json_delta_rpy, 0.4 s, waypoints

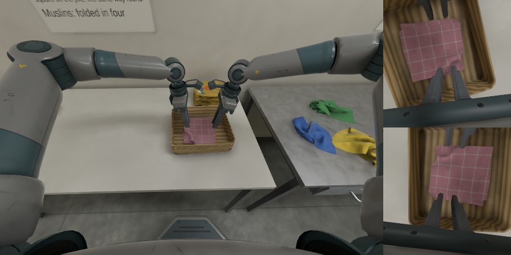R 569 -116 103, -6 21 -98, 100 -4 -7, 20. L 575 20 103, -8 -17 -98, -100 5 7, 20. Base. Head 0 49. Camera 135 -1 574, 66 0 -75, 0 -100 0

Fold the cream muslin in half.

{"right": {"position": {"x": 21.8, "y": 3.8, "z": -1.5}, "rotation": {"roll": 0.0, "pitch": -1.0, "yaw": 0.0}, "grip": 0.13}, "left": {"position": {"x": 21.8, "y": 0.0, "z": -1.8}, "rotation": {"roll": -0.5, "pitch": -1.1, "yaw": 0.0}, "grip": 0.13}, "base": {"forward": 0.0, "left": -0.2, "turn_left": 0.0}, "head": {"pan": 0.0, "tilt": -0.2}}
